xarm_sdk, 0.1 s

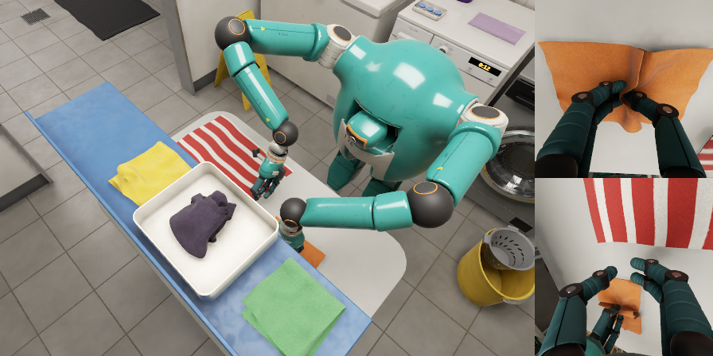R 457 -139 892, 41 1 -91, -91 0 -41, 18, tips 0 -18 145, 12 17 147, -12 17 146. L 512 31 840, 0 0 -100, 4 -100 0, 0, tips 0 7 145, 12 -5 146, -12 -5 147. Base. Camera 846 239 1809, -41 -37 -83, -70 72 2
right.set_servo_cartesian([457.3, -139.2, 892.3, -156.0, 0.3, -89.8])
right.set_gripper_position(120)
right.move_thumb(0.0, -18.0, 145.5)
right.move_index(11.5, 17.1, 146.8)
right.move_middle(-11.5, 16.8, 146.3)
left.set_servo_cartesian([512.4, 30.6, 839.7, -179.8, -0.2, 2.1])
left.set_gripper_position(0)
left.move_thumb(0.0, 7.1, 145.4)
left.move_index(11.5, -4.9, 146.4)
left.move_middle(-11.5, -5.0, 146.8)
base.move(0.0, 0.0, 0.0)

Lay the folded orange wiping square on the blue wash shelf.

right.set_servo_cartesian([457.5, -139.1, 892.6, -156.0, 0.3, -89.8])
right.set_gripper_position(119)
right.move_index(11.5, 17.0, 146.8)
right.move_middle(-11.5, 17.4, 146.0)
left.set_servo_cartesian([513.2, 31.2, 853.7, -179.9, -0.3, 2.1])
left.move_thumb(0.0, -24.2, 124.3)
left.move_index(11.5, 20.3, 132.1)
left.move_middle(-11.5, 19.6, 132.4)
base.move(0.2, -0.1, 0.0)
